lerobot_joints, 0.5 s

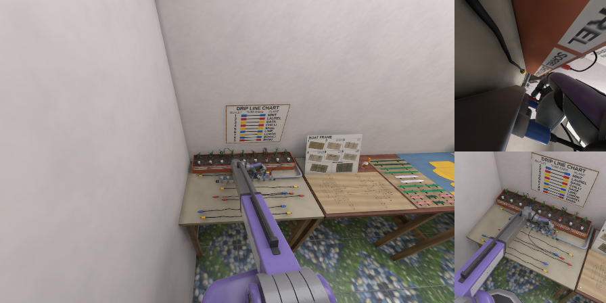R joints 6 69 291 -74 -93 38, 685 -279 52, -75 -56 -35, 57 -82 6, 12, tips 18 26 104, 17 70 105, 6 36 86, -8 31 78, -18 32 70. Torso joints 704. Base. Camera 40 151 893, 74 -17 -65, -23 -97 0
{"j1.pos": 6.3, "j2.pos": 69.2, "j3.pos": 291.0, "j4.pos": -73.8, "j5.pos": -93.2, "j6.pos": 37.8, "grip.pos": 12, "thumb_x.pos": 17.6, "thumb_y.pos": 26.2, "thumb_z.pos": 103.7, "index_x.pos": 17.4, "index_y.pos": 69.5, "index_z.pos": 105.4, "middle_x.pos": 6.4, "middle_y.pos": 36.0, "middle_z.pos": 86.3, "ring_x.pos": -8.4, "ring_y.pos": 31.2, "ring_z.pos": 78.3, "little_x.pos": -18.2, "little_y.pos": 32.2, "little_z.pos": 70.1, "t1.pos": 703.8, "forward.pos": 0.0, "left.pos": 0.0, "turn_left.pos": 0.0}

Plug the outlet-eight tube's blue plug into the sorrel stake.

{"j1.pos": 5.8, "j2.pos": 74.8, "j3.pos": 247.8, "j4.pos": -72.9, "j5.pos": -89.3, "j6.pos": 31.0, "grip.pos": 10, "thumb_x.pos": 17.6, "thumb_y.pos": 28.2, "thumb_z.pos": 103.7, "index_x.pos": 17.4, "index_y.pos": 68.1, "index_z.pos": 105.4, "middle_x.pos": 6.3, "middle_y.pos": 36.2, "middle_z.pos": 86.5, "ring_x.pos": -8.4, "ring_y.pos": 31.2, "ring_z.pos": 78.3, "little_x.pos": -17.9, "little_y.pos": 32.4, "little_z.pos": 70.5, "t1.pos": 703.8, "forward.pos": 0.1, "left.pos": 0.1, "turn_left.pos": 0.0}
